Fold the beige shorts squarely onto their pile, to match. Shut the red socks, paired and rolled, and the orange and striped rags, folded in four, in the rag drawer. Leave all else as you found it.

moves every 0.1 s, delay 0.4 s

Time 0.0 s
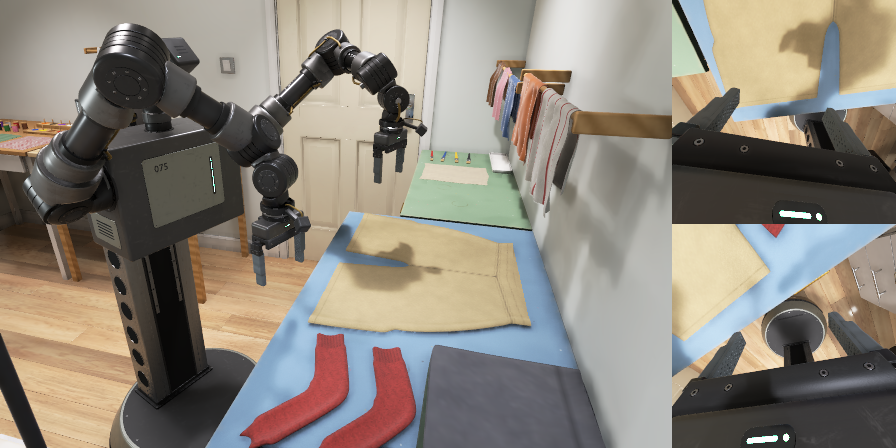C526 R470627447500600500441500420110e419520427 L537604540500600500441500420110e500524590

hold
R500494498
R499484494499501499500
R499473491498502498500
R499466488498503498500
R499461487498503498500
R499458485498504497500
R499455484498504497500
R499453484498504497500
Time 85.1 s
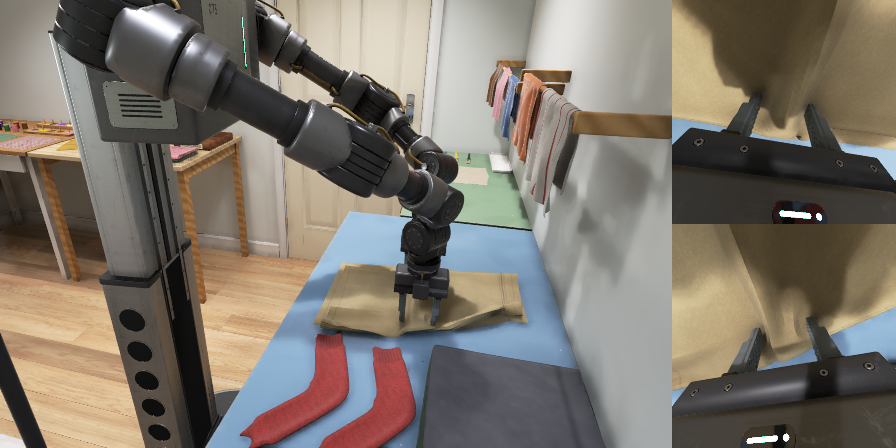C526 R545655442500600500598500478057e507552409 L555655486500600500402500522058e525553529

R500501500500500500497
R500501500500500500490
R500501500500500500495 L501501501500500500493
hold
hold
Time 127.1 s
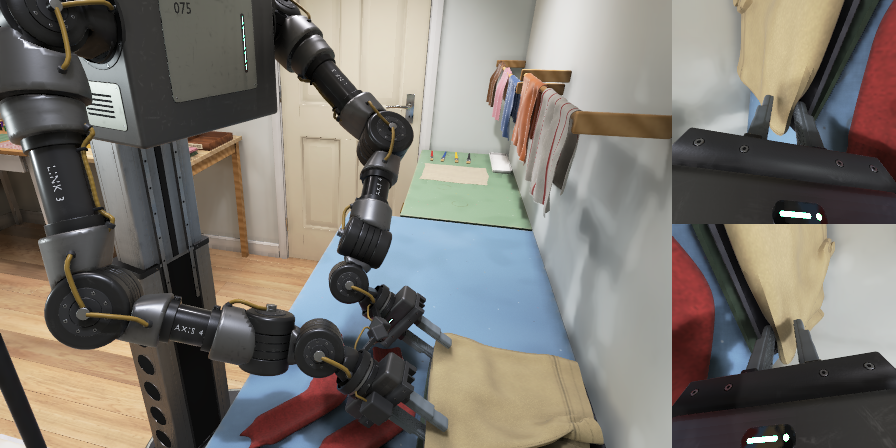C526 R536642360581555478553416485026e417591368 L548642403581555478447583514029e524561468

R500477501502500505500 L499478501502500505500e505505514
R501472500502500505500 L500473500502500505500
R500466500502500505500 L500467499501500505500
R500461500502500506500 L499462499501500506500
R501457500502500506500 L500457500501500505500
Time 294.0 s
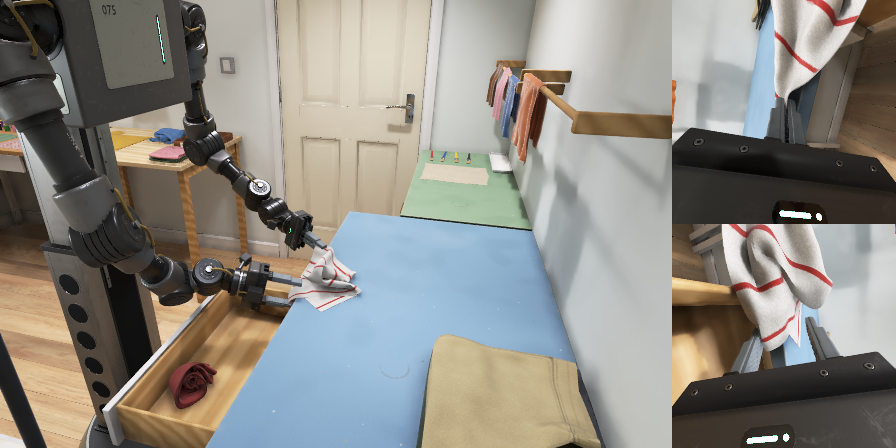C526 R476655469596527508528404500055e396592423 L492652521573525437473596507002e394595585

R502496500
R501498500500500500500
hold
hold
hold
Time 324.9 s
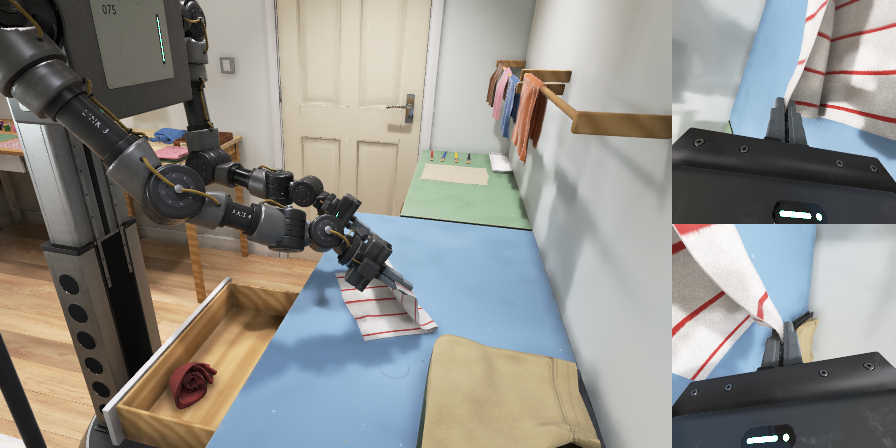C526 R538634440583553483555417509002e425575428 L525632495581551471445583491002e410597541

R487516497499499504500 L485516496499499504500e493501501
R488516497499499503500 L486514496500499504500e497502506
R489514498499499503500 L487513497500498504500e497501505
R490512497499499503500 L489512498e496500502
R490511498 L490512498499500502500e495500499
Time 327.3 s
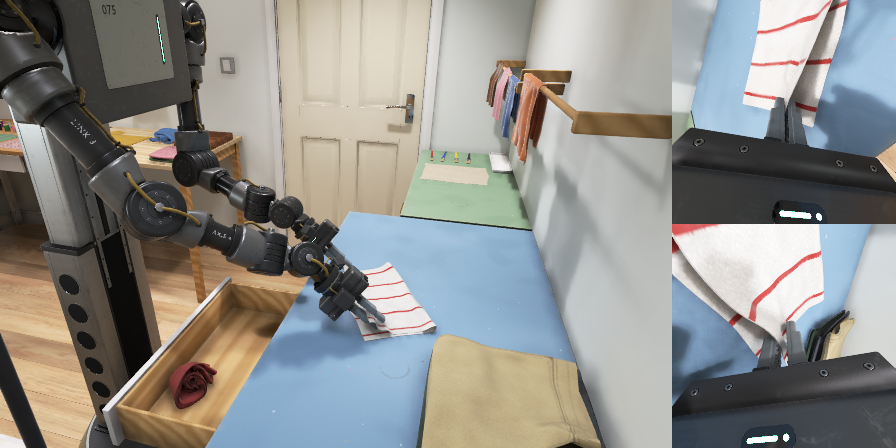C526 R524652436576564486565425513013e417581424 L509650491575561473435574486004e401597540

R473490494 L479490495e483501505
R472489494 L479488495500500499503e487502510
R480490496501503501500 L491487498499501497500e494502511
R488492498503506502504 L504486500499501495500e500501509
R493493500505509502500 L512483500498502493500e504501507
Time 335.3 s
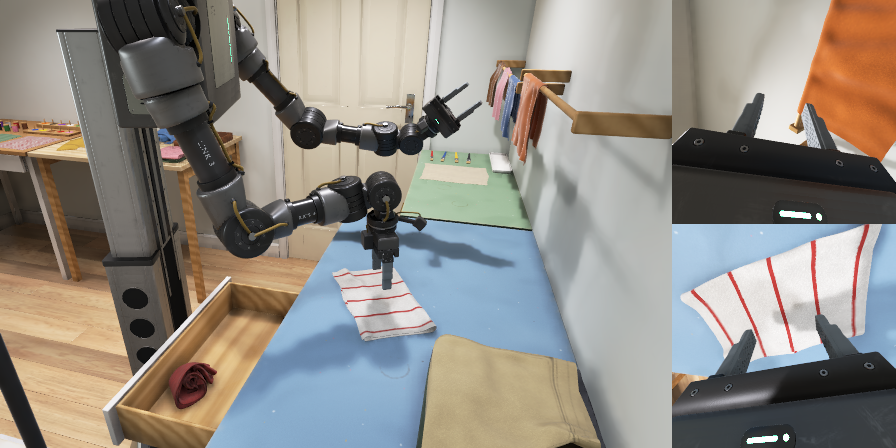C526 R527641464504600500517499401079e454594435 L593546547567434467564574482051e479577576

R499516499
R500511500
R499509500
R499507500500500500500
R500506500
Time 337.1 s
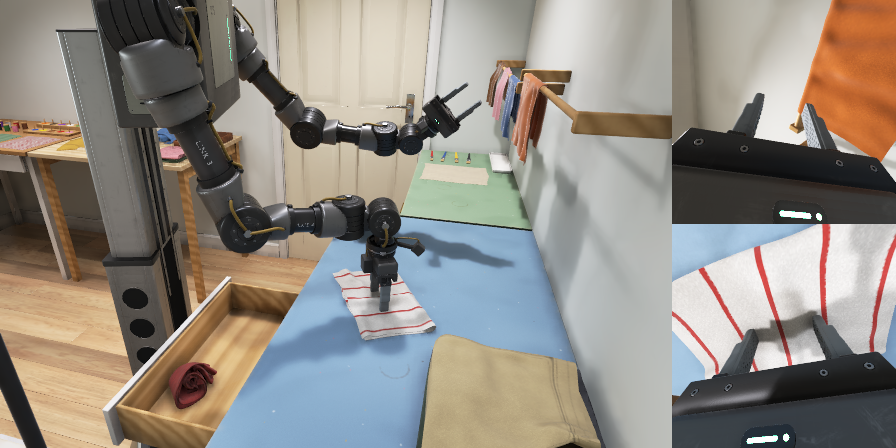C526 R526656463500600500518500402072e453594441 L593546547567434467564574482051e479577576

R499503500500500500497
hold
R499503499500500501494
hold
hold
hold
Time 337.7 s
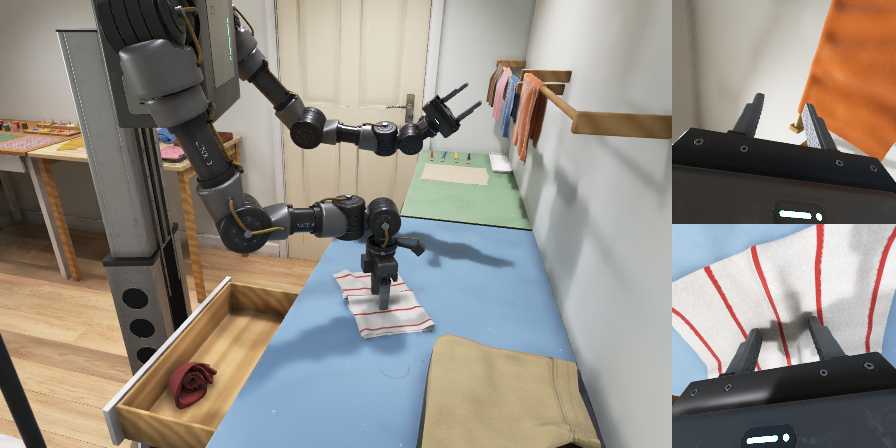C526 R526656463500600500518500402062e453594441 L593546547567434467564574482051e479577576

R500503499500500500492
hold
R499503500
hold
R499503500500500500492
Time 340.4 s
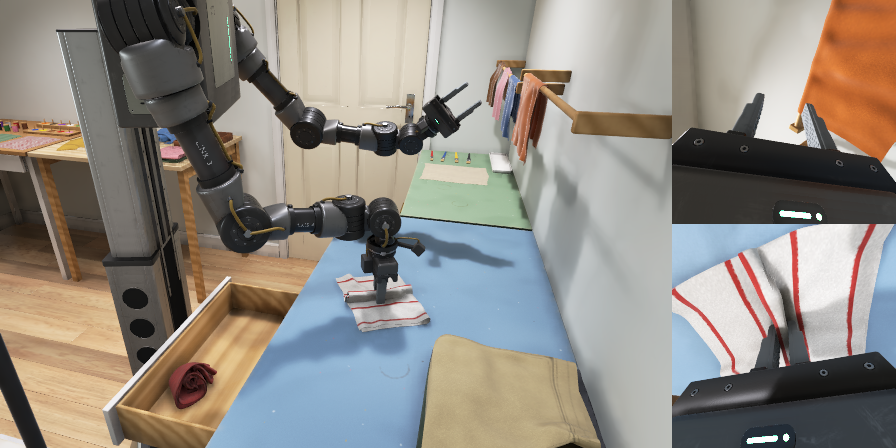C526 R526656463500600500518500402012e453594441 L593546547567434467564574482051e479577576

hold
hold
hold
hold
hold
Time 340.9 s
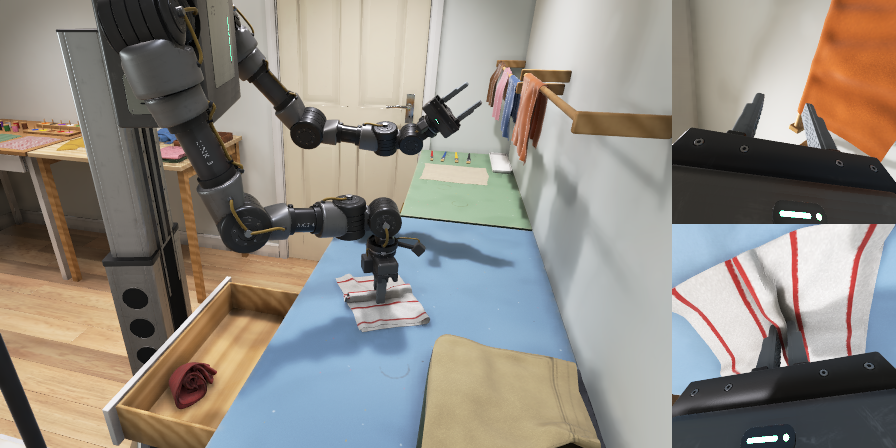C526 R526656463500600500518500402010e453594441 L593546547567434467564574482051e479577576

hold
hold
R500501500
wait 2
R500497500
R500492500
R500487500
R500484500
R500483500
R500484500
R500485500
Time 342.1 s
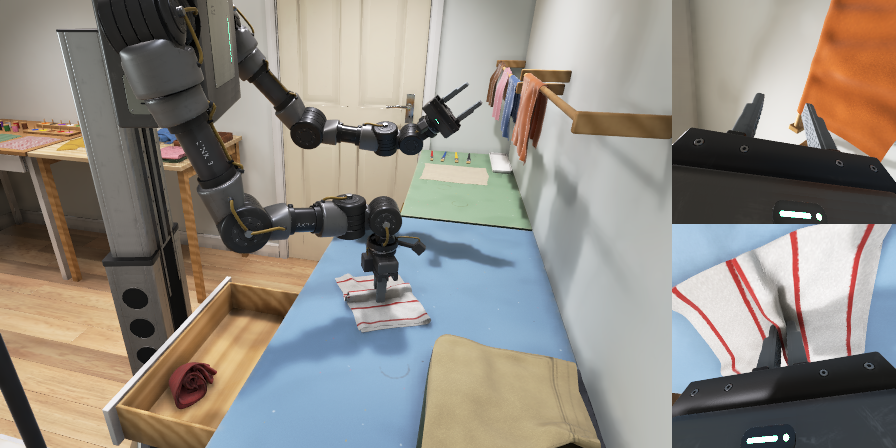C526 R526654463500600500518500402009e453594440 L593546547567434467564574482051e479577576

R500488499
R500493500
hold
hold
hold
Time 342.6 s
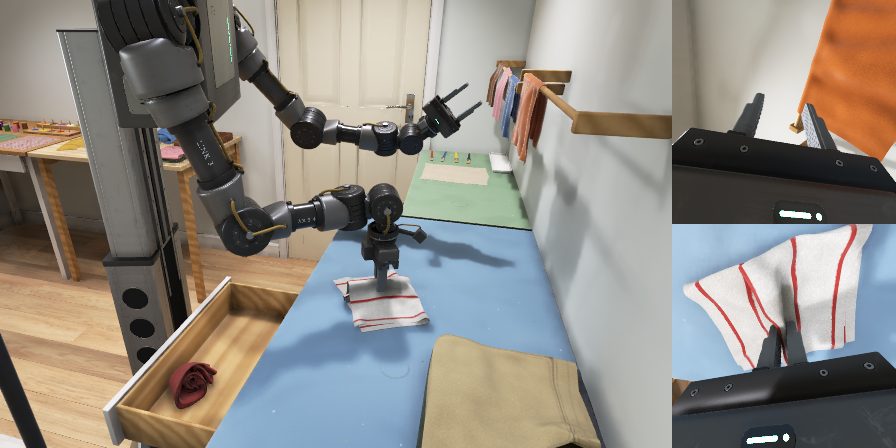C526 R526647463500600500518500402009e454594438 L593546547567434467564574482051e479577576

R500503502 L490512497500500507503
R499506503 L480523493500500514505
R498508505 L473531491500499518500
R497508505499500499531 L472529491500499518503
R499509503 L473530490501499518500
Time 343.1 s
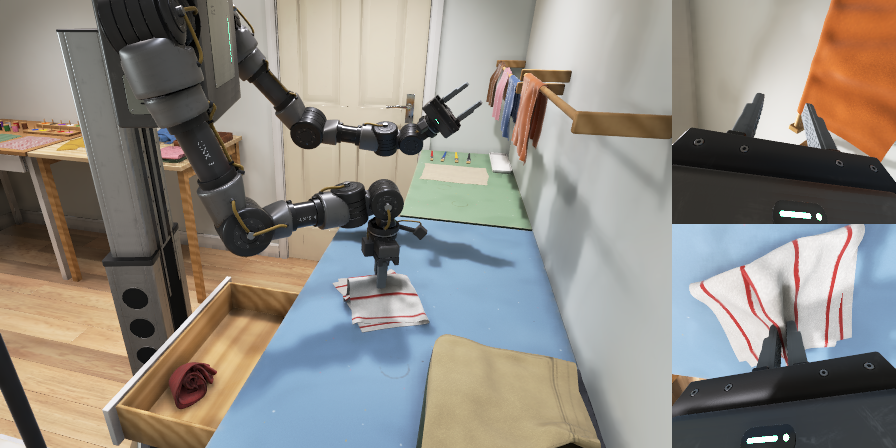C526 R526645463499600500518500402009e454594437 L593546547567434467564575482051e479577576

R500507500500500499536 L475531489501500518500
R501496500501500497500 L475531488500500518500
R500482500502500493516 L475530489500500518505
R499474500502500490500 L475529488500499518500
R499475497502500490490 L475529488500499518500
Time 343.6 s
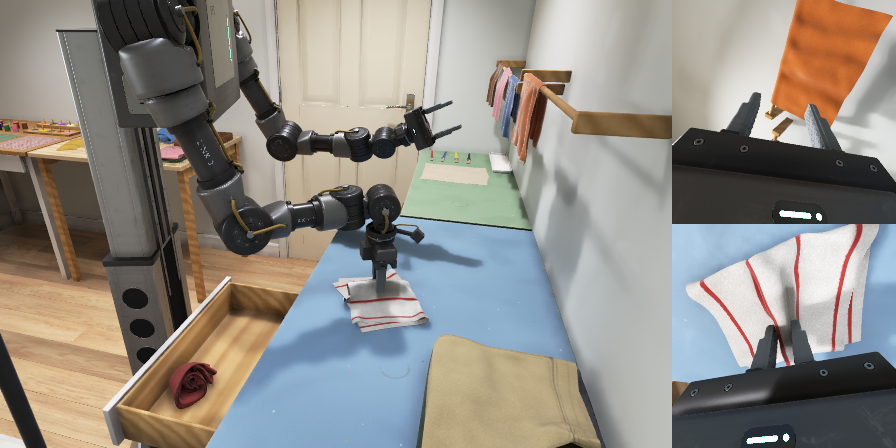C526 R525649465500600499518499402026e453594439 L580561542585458468539591483059e461588579

R503482487501499493500 L476529486500500518500
R506491475501499497480 L478529487501500518504
R507497471 L479530486501499518500
R506500474500500499487 L479530485500499518500
R504501478 L479529484500499519500
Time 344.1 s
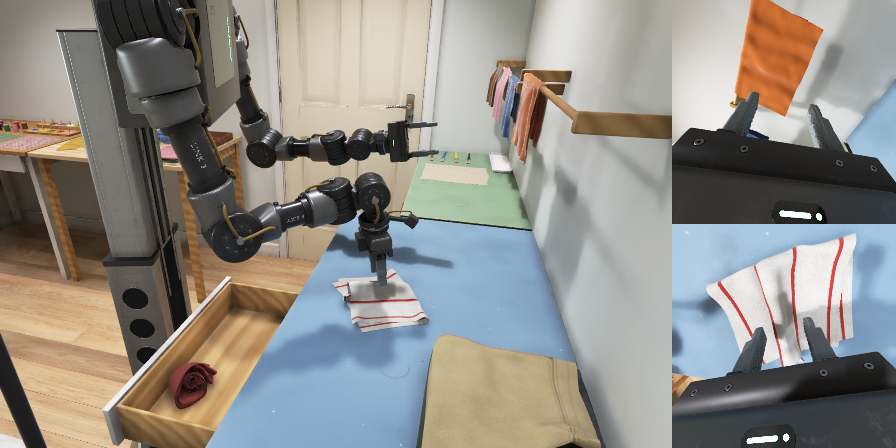C526 R525640463514599503518500402047e448596432 L567577536594489468506598483064e443594579

R503503481500500500490 L479527484500500518500
R503506485500500501500 L480527484500500518500
R503509488 L483526485500500517503
R503506493 L490517490500500512500e504498506
R501503497 L496507496e514493525
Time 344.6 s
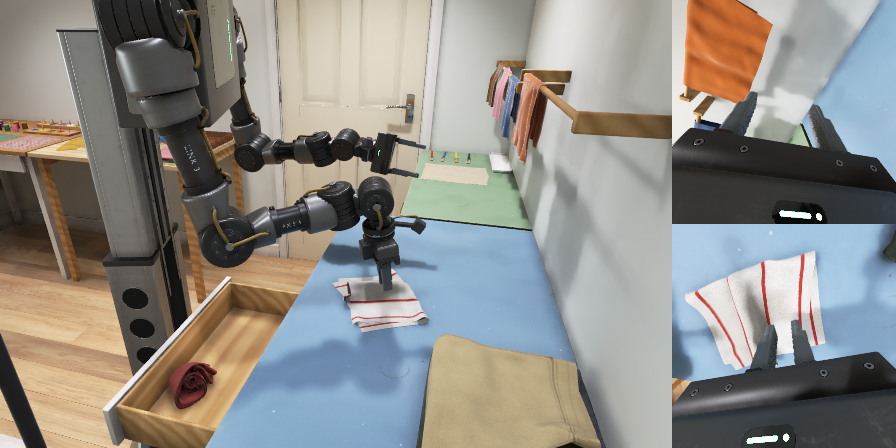C526 R528639452515599503519500402013e446596431 L557590529594516470478596483068e436596577

Le521488537
L500500501e523486537
Le525484535
L500500500501500500500e526482532
Le527481529
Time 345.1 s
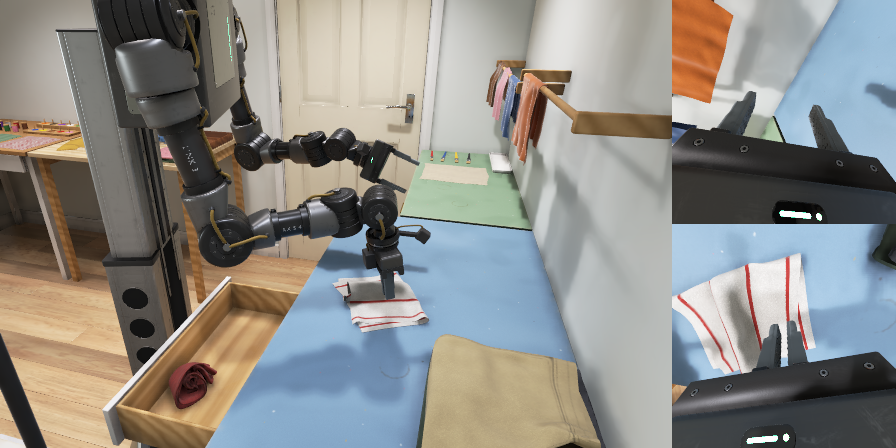C526 R529642448514599503519500402009e446596432 L552599524589534469460590483071e436596578

Le528479526
Le528479523
Le528477521
Le528477518
R500502499500500500490 L498504497500500503500e525480512
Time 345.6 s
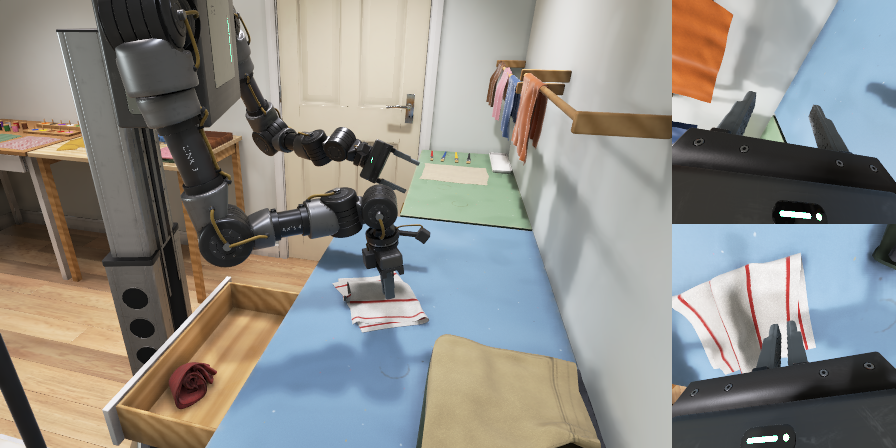C526 R529642448514599503519500402009e446596432 L552599524589534470460590484071e451586597

R500508497500500501500 L492513491500499509500e517489503
R500511497 L486522485500499515500
L483526481500500517500
R500502499 L484525481501500517500
L484525481501500517500
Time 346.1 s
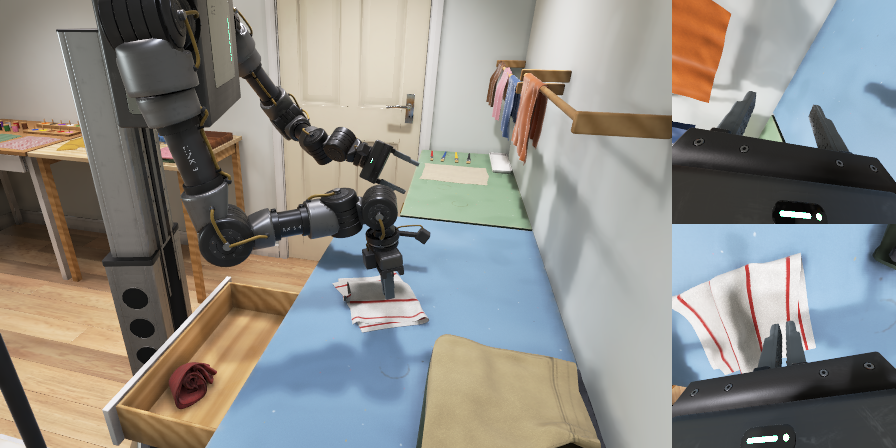C526 R529643448514599503519500402000e446596432 L551600523588536470458589483071e461577604

L484525480500499517500
L484525479500499517500
L484524478500500517500
L484523478501500517500
L483523479501500517500
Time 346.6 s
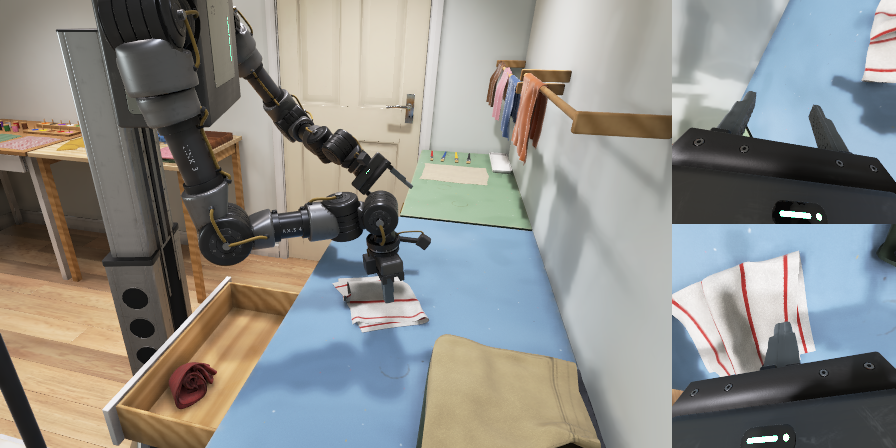C526 R529645447514599503519500402000e446596433 L543612514575559471435574483071e465578599

L483523478500500517500
L484523478500500517500
L484522477501499517500
L484522476501499517500
L484521475500500517500
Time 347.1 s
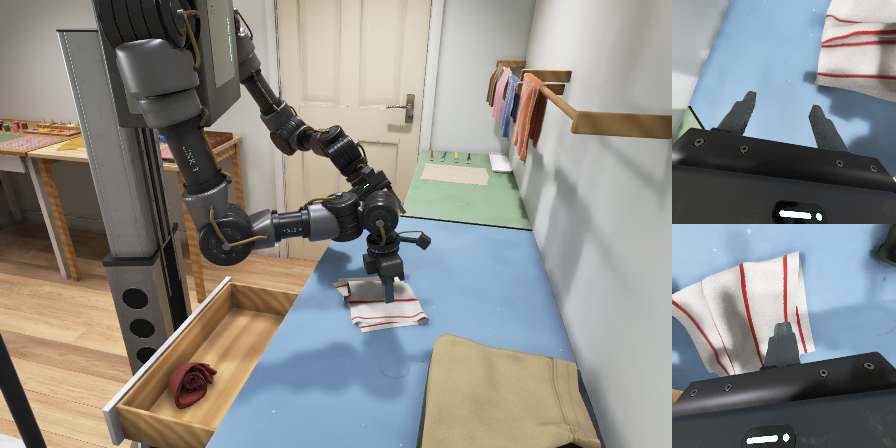C526 R529645447514599503519500402000e446596433 L536624504556578472417553482071e464585585

L485521475500500517500
L485520475501500517500
L486520475501499517500
L487519474501499517500
L489515478500500514500
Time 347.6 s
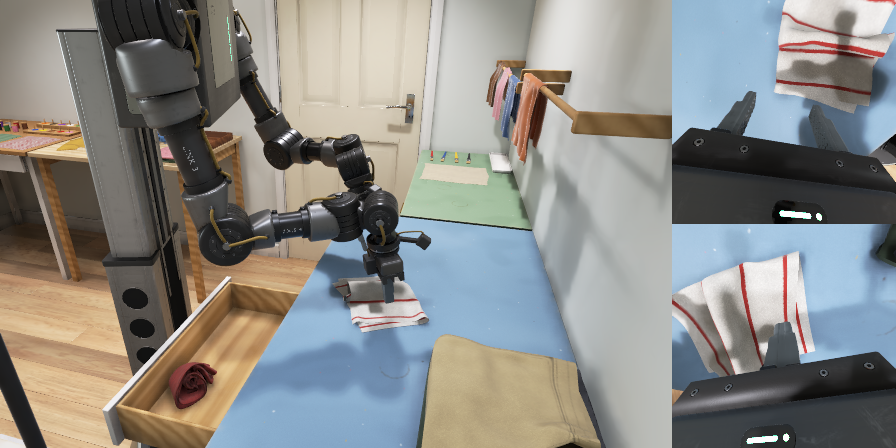C526 R529645447514599503519500402000e446596433 L528635492531591472405527482071e462589562

L493508487500500508500
hold
hold
L500500501500500500500
hold
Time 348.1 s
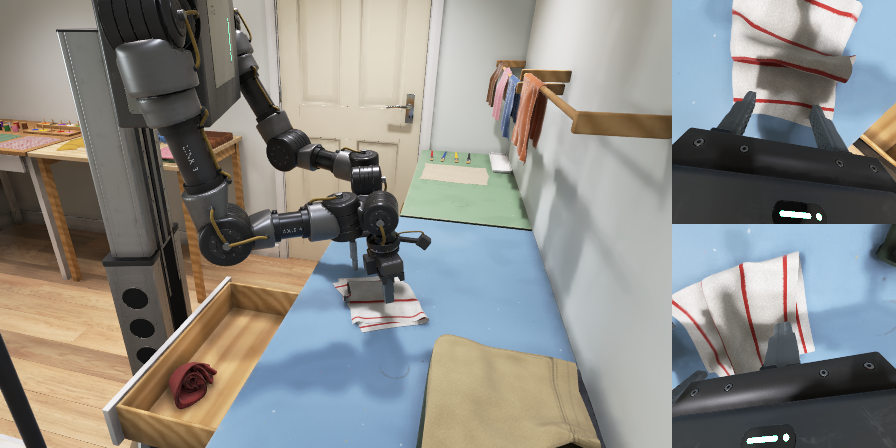C526 R529645447514599503519500402000e446596433 L522645480505596473402500481071e467585542

hold
R497507499499500502500 L501509497499501500500
R494514498498501505500 L501517496497501500500
R493516498498501506500 L501520497497501499500
R494513498499501506500 L502517497497501499500
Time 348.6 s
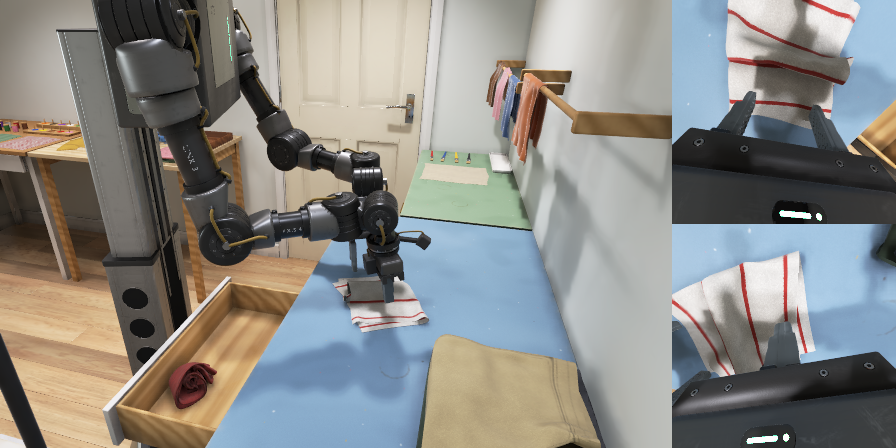C526 R529645447514599503519500402000e446596433 L522645480505596473402500481071e468584541

R496510500 L501513497498501499500
R497507500 L501510498
R498506501 L500508498
R499505501 L500506499
R500503502 L500505499499500500500
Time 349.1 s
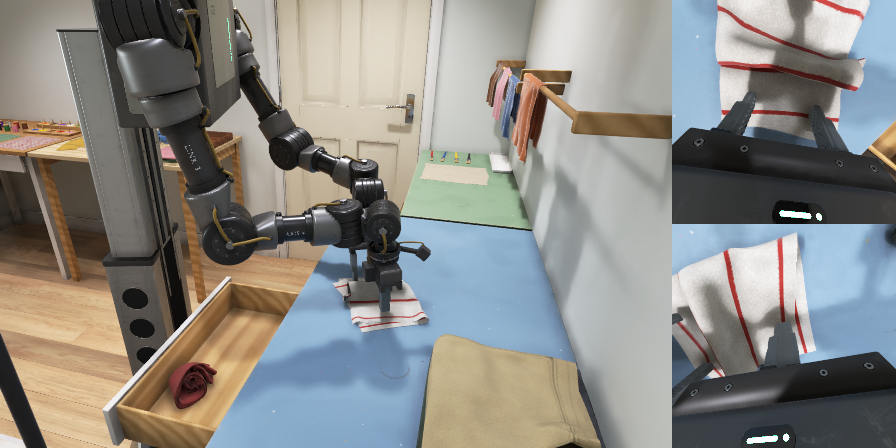C526 R527651446506600501518500402000e448596433 L522652478505595469402500483071e469584544

R501502503 L500503500499500500497
R500504503 L499503504500500500496
R500506502 L498503509500500500509
R500506501 L497503513
R500506501 L497503514
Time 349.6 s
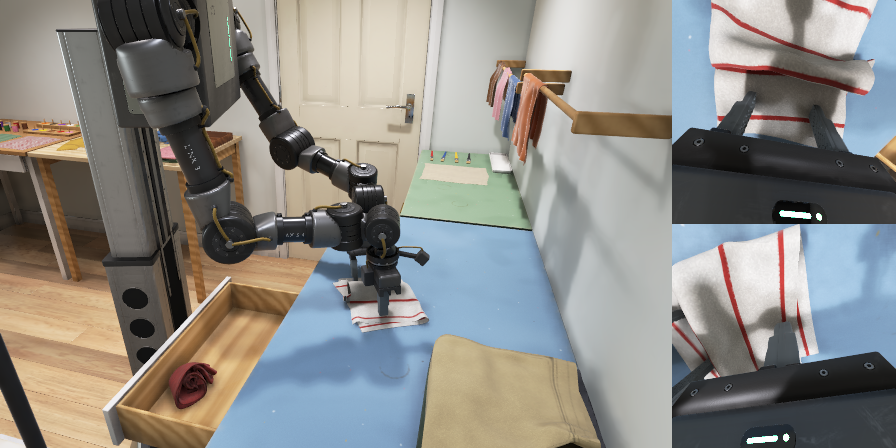C526 R526653447505600501518500402000e448596434 L523655477506595468401500483071e469584544

R500506501 L497503513
R500506501 L497503513
L497503513
L497503513
L498503514
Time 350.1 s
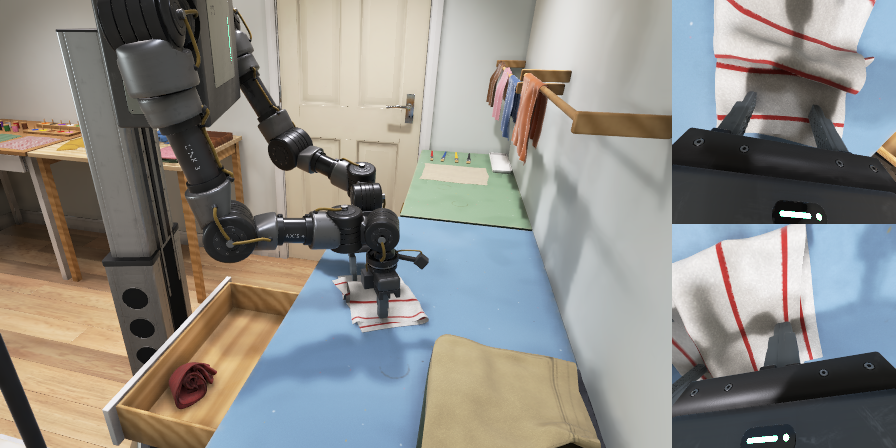C526 R526656447505600501518500402000e448596435 L522655481506594467401500483070e468585547

L498503514
L498503513
L498503512
L498503510501502501500
L498503508501504501500
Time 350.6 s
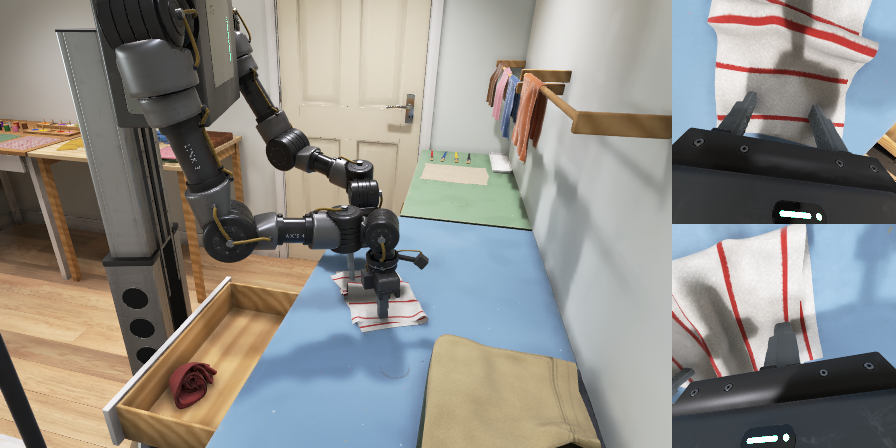C526 R526656447506600501518500402000e448596435 L521655487506594467401500483070e466587551

L499503506501505500500
L499503506500505500500
L499503506500505501500
L499503505501505501500
L500503504
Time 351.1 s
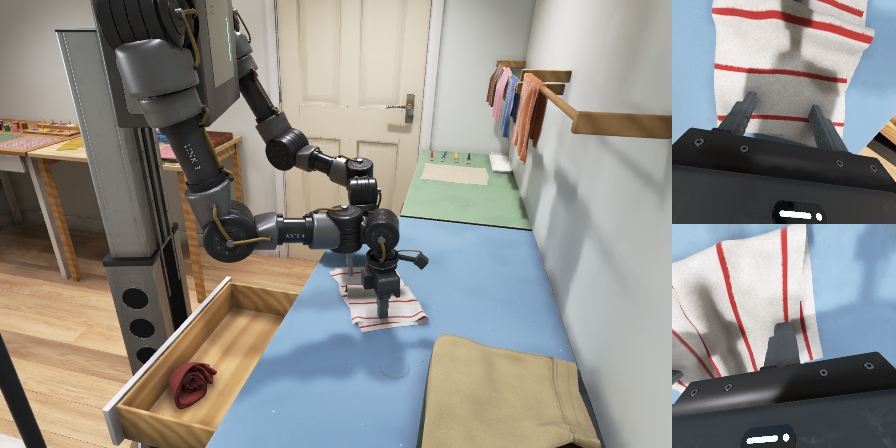C526 R526656447506600500518499402000e448596435 L520655492505595468401500486070e465588554

hold
hold
hold
L500502503500503500500
L499502505500506500500
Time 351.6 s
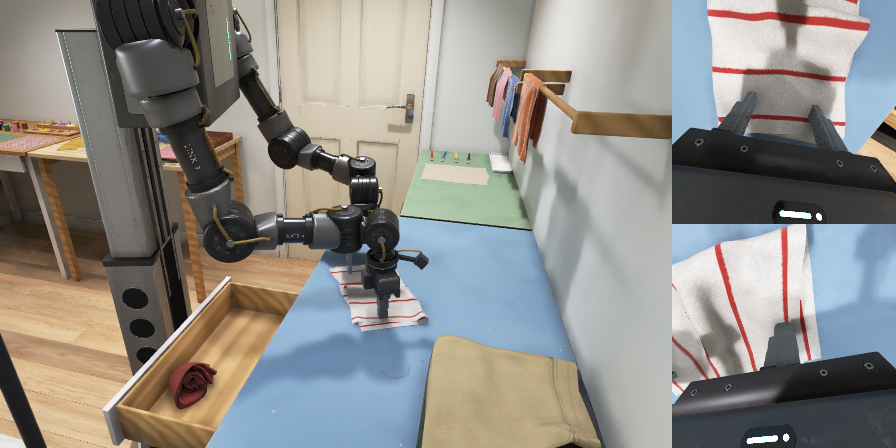C526 R526656447506600500518499402000e448596435 L519655493503595468400500493070e466587555

L499503506500508501500
L500503506501507501500
R500504500 L500504505
R500503500 L500505503501502500500
R500502498
R501502495
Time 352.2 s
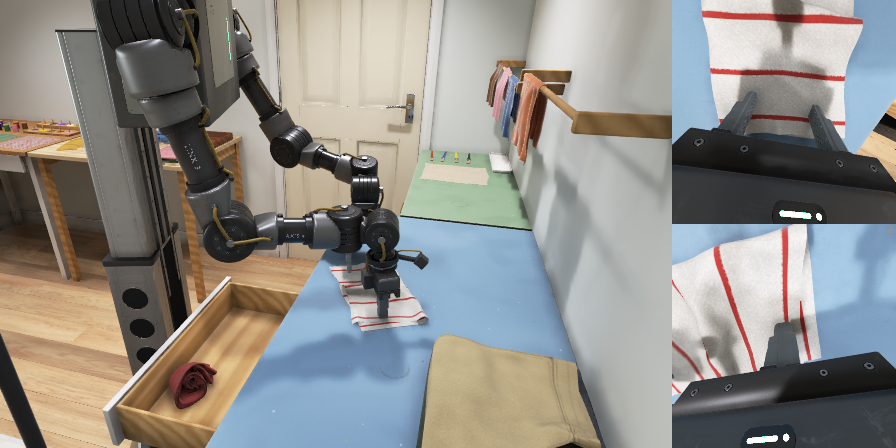C526 R526656447506600500518499402000e448596435 L519655494500594467400500501070e468586555

R502502493
R502502493
R502503493
R501502492
R501502494
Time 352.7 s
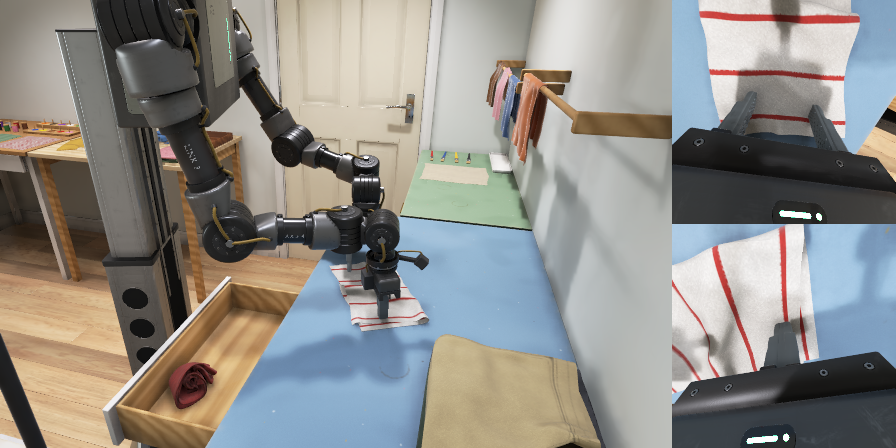C526 R526656446506600501518500402000e448596435 L519655495499594467400500503070e469586556

hold
hold
hold
R501503501499498500500 L495504503501497501500
R502504503499495500500 L491504504501494501500
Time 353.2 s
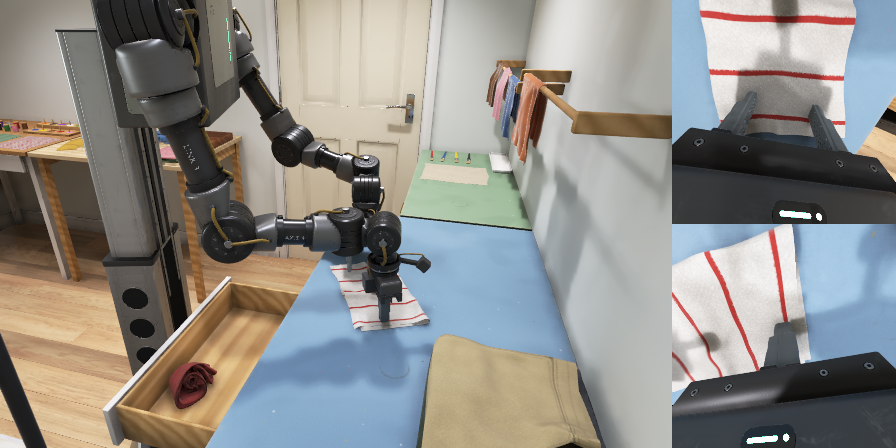C526 R527656444506600501518500402000e448596435 L519655495499594467400500503070e469586556

R503504505500492500500 L486504505501492500500
R503504506500491501500 L484503504500491500500
R503504507500489500500 L482503504500490501500
R503504508500488500500 L482504503500489501500
R504504509501488500500 L481503502501488501500
R504504509501487500500 L480503501501487501500
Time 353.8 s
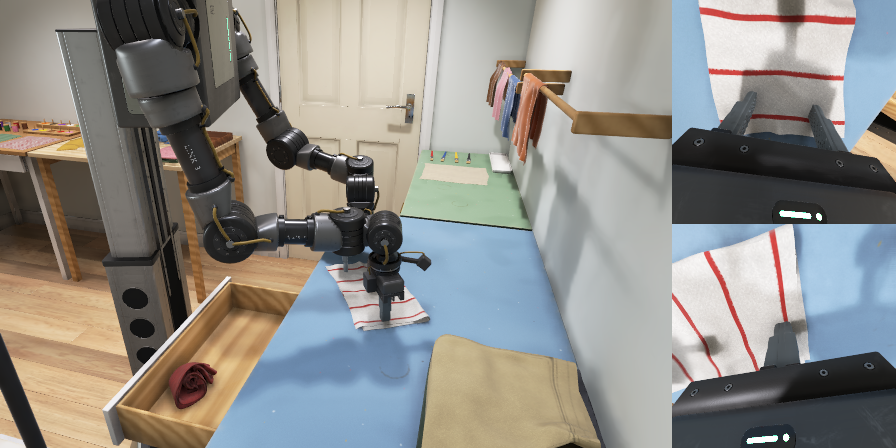C526 R528656445505600501526499404000e449596435 L515655496503594467400501493070e462589558

R504504510500486500500 L479503500501487500500
R503504510500486500500 L479503499500486500500
R504504510500486500500 L479503498500486501500
R504504510501485500500 L480503497500485501500
R505504511501484500500 L481504495501485500500
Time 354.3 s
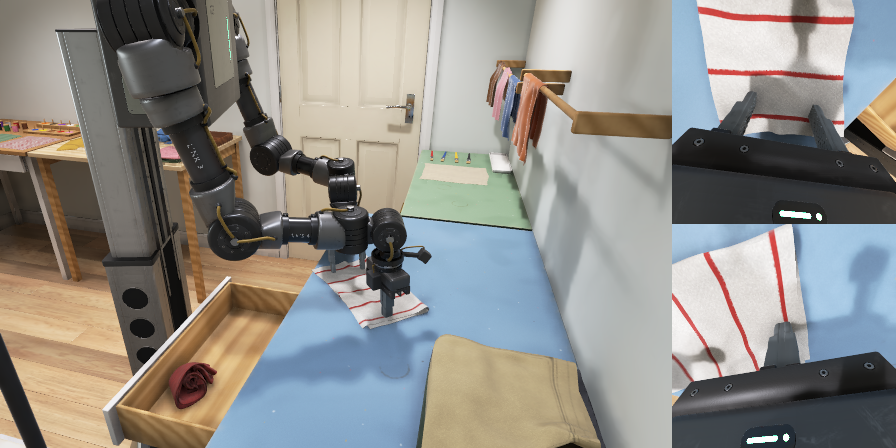C526 R529656450505600502546499411000e451595436 L506655496509595469404500473070e449594559

R504504511501484500500 L481504494501485500500
R504504512500485500500 L481504493500484501500
R504504511500485500500 L482504492500484501500
R504504511501484500500 L483504491501485500500
R504504511501484500500 L485504489501485500500
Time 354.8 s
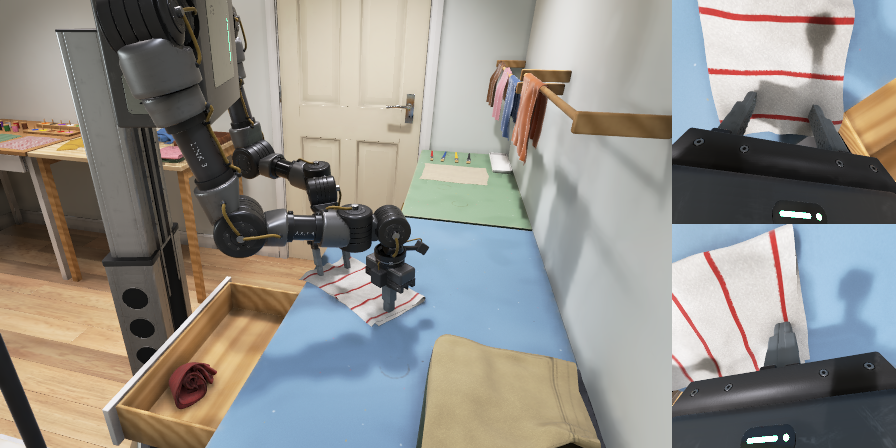C526 R531656455504600503567499426000e453594438 L497655494517594472413501450070e437597562

R504504511501485500500 L486503489500485501500
R504504510500486500500 L488504489500486501500
R504504510500486500500 L490504489500486500500
R504504510500486500500 L491504488501487500500
R504504509501487500500 L492504488500487501500
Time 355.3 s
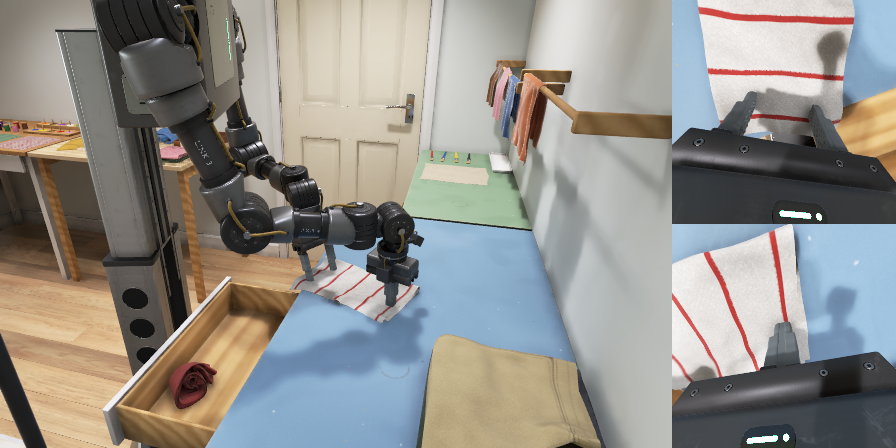C526 R533656459504600504582499443000e455593439 L490655490523595477428500431070e434598565

R504504508501488500500 L493504488500488501500
R503504508501489501500 L495503489500489500500
R503504507500490501500 L496504490501490500500
R503504507500491500500 L497504491500491501500
R503504506501492500500 L497503492500492501500
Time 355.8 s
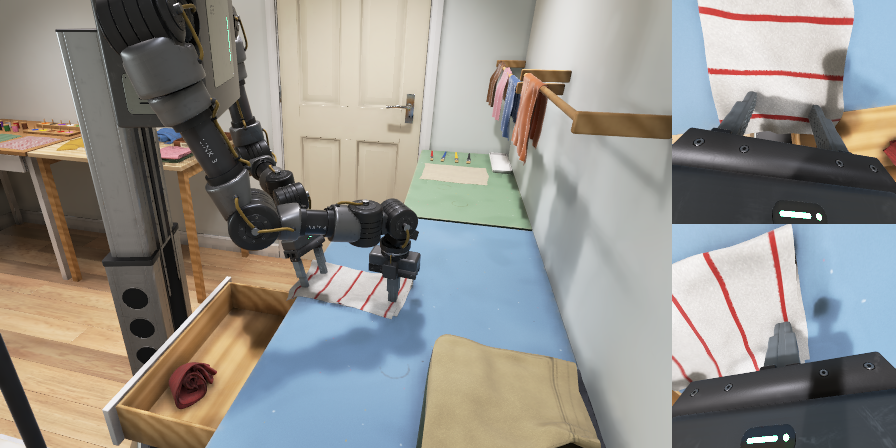C526 R534656464503600504593499463000e459592440 L486655484527594482445500416070e438597565

R501504504501494500500
hold
hold
L500503500
R501502500500500499510 L500501499500500500497
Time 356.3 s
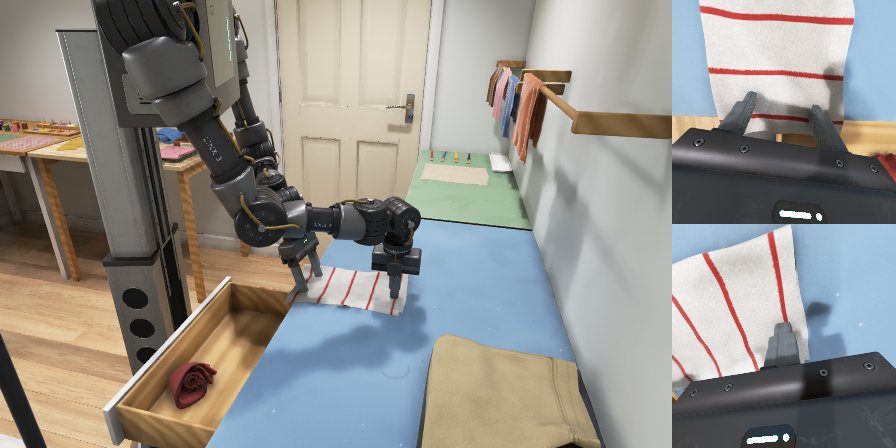C526 R535656467501600505598500478000e461591441 L485655480530594486459500409070e442596560

R502496500499500497508 L500496499
R502489499499500494514 L500489500500500501493
R502483499498500492500 L500482500
R502480499497500490510 L499480500500500500497
R502481500497500491500 L499482500
R501486500498500493500 L500486500
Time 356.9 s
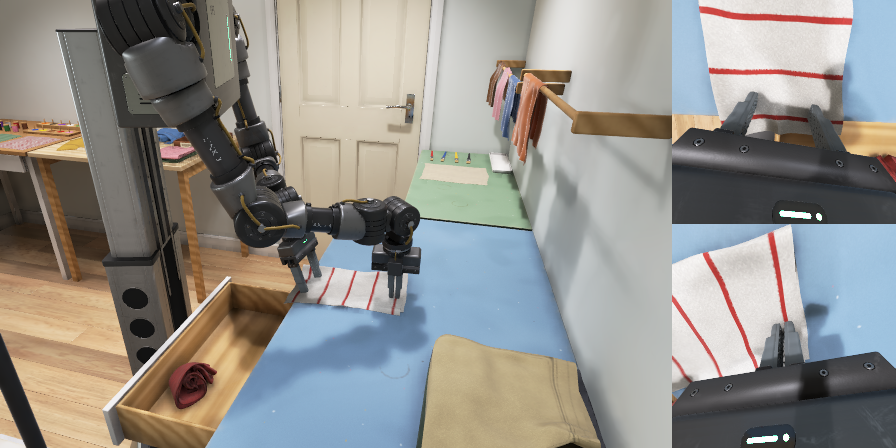C526 R536656467503600504598498479010e461591441 L484655479530594487459500409067e443596560

R501492500
hold
L500500500
hold
hold
